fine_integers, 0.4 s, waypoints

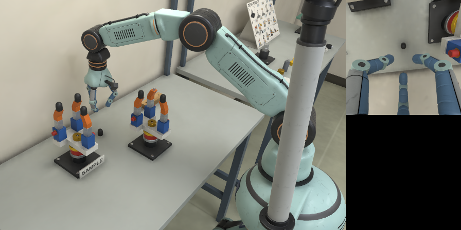R 596 155 942, -1 0 -100, 62 79 -1, 41, tips 0 -29 146, 25 14 147, -25 14 146. Base. Camera -138 848 1609, 43 -70 -57, -81 -58 11
59630,15457,94224,-10222,-29575,92,4147,0,-2903,14609,2488,1418,14690,-2469,1431,14622,0,0,0

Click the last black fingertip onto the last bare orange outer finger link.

59699,15501,84701,-10173,-29710,47,4142,0,-2890,14605,2478,1411,14695,-2509,1467,14622,1,7,0
